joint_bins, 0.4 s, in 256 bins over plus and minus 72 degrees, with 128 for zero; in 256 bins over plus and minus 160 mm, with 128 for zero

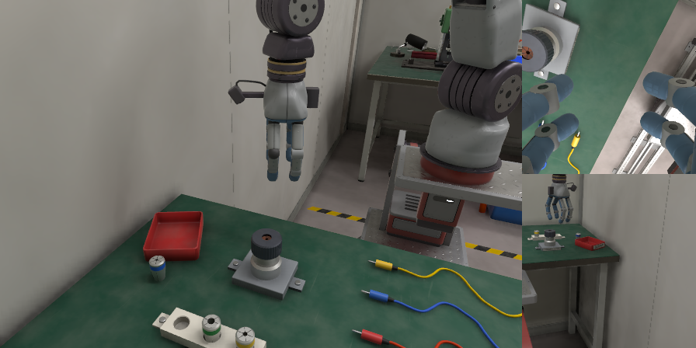R joints 42 19 112 0 48 115, 665 -325 930, -1 0 -100, -92 -39 1, 54, tips 18 -35 147, 18 35 147, -18 35 147, -18 -35 147. Torso joints 336. Base. Camera 1200 -150 1213, -82 -33 -48, -38 93 1

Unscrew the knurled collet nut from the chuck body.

116 140 108 129 136 108 110 128 128 128 128 128 128 128 128 128 128 128 128 128 128 128 128
